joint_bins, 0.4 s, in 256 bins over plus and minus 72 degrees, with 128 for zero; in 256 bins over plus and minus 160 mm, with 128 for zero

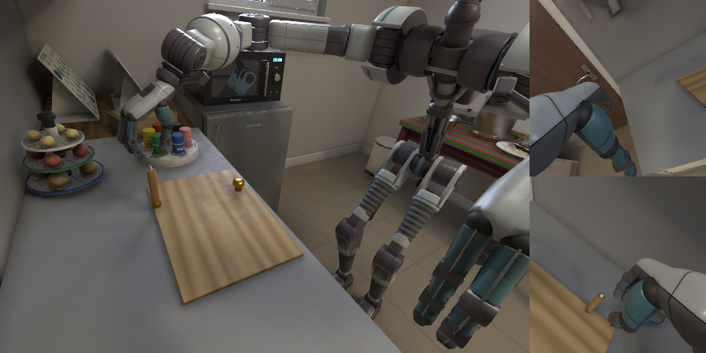R joints 114 55 -94 91 64 -57 44, 862 -329 988, 0 0 -100, 100 1 0, 34, tips 21 30 153, 30 85 155, 6 85 155. L joints 82 60 -42 115 56 -86 42, 722 318 1079, 0 0 -100, -100 0 0, 119, tips 22 14 152, 30 -130 154, 6 -130 154. Torso joints 455. Base. Camera 1030 312 1311, -56 -63 -53, -78 61 10

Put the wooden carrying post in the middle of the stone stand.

127 123 128 125 130 131 123 73 128 128 128 128 128 128 128 128 128 128 128 128 128 128 128 128 255 128 128 128 128 128 128 128 128 128 127 128 128 128
